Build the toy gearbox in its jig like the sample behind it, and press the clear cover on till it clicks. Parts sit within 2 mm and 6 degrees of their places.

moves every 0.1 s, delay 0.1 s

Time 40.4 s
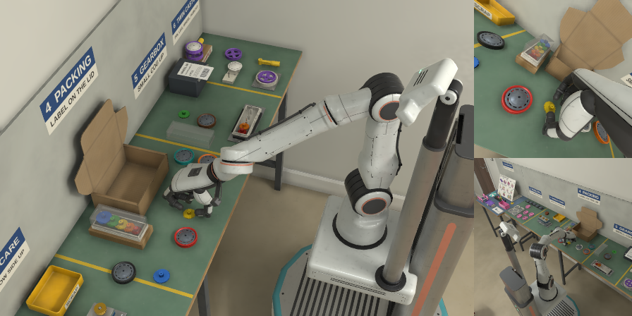C546 R464843528496600501406496534020t524538655i524595656m509562605r486558593l470556585e593737532

R501505501
R501504501
R501504501
R501499500
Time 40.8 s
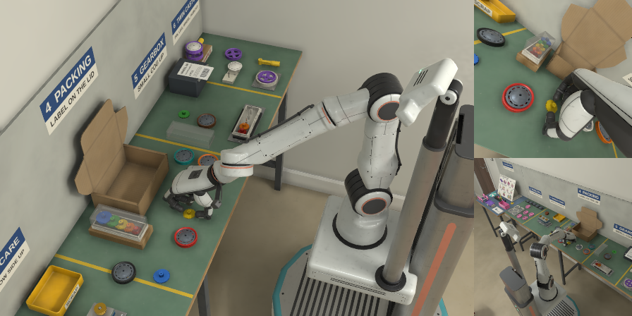C546 R464845528496600501406496533020t524538655i524595656m509562605r486558593l470556585e592737532

hold
R500499501
hold
hold
hold
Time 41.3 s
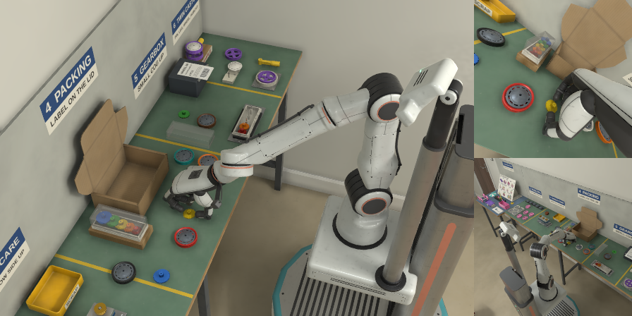C546 R464845528496600501406496533019t524538655i524595656m509562605r486558593l470556585e592737532

R500499500t500501500i500498500
R500498500t500504500i500495500
hold
Rt500504500i500495500
Ri500495500
Rt500497500i500499500
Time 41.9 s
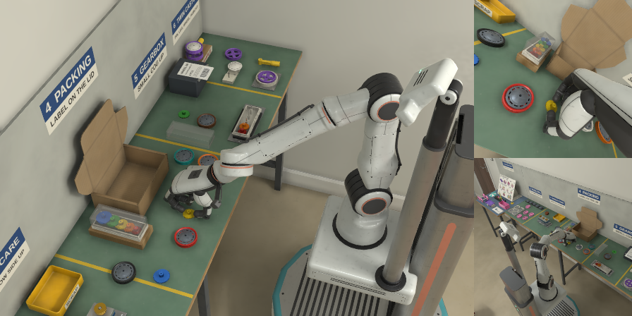C546 R464845528496600501406496533013t524541655i524590657m509562605r486558593l470556585e592737532

Rt500501498i501497498m500500499r500500499l500500499
Rt500506497i501494497m500499495r500500496l500500496
Rt501512496i502489496l501500496
Rm500500495r500500496l501501496
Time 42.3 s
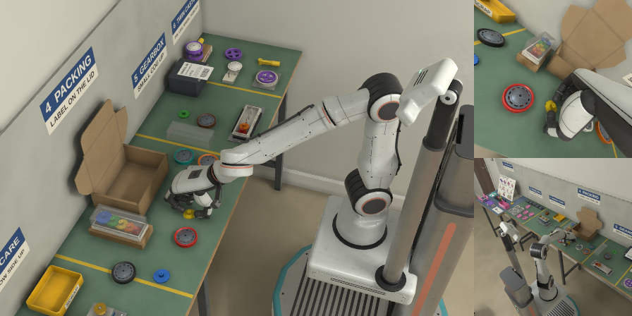C546 R464845528496600501406496533014t524540654i525589656m509561601r486558590l469556582e592737532

R501499501m500500495r500500496l501501496
Ri502489495r500501496
R501500501m500500496r500501496l501501497
Rm500500496r500501496l500501497
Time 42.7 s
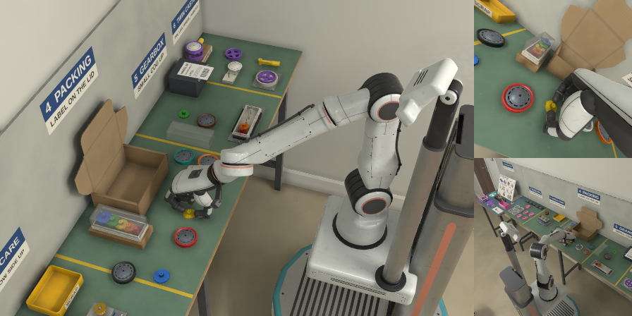C546 R464845528496600501406495533013t524541655i525589657m509562596r486558586l470557577e592737532

hold
Rm500500496r500501496l500501497
R501497501
R501491501m500501497r500501497l500501497
